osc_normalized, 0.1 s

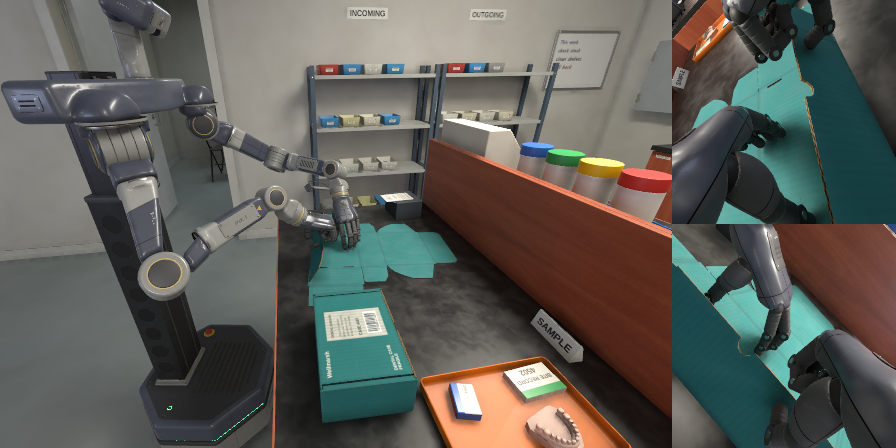R 511 -65 873, 18 8 -98, 90 38 19, 4, tips 17 24 106, 21 42 63, 6 44 75, -10 40 67, -21 39 60. L 560 45 836, 1 -1 -100, -29 96 -1, 92, tips 16 6 125, 20 -98 126, 3 -104 124, -12 -100 122, -28 -99 105. Base. Camera 567 -870 1337, -3 90 -44, 100 2 -2

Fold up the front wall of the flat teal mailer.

[-0.086, -0.001, 0.031, 0.032, -0.072, -0.001, 0.91, 0.000, 0.000, 0.000, 0.000, 0.000, 0.000, 0.000, 0.000, 0.000, 0.000, 0.000, 0.000, 0.000, 0.000, 0.000, 0.000, 0.000, 0.000, 0.000, 0.000, 0.000, -0.60, 0.000, 0.000, 0.000, 0.000, 0.000, 0.000, 0.000, 0.000, 0.000, 0.000, 0.000, 0.000, 0.000, 0.000, 0.000, 0.000, 0.000, 0.000]
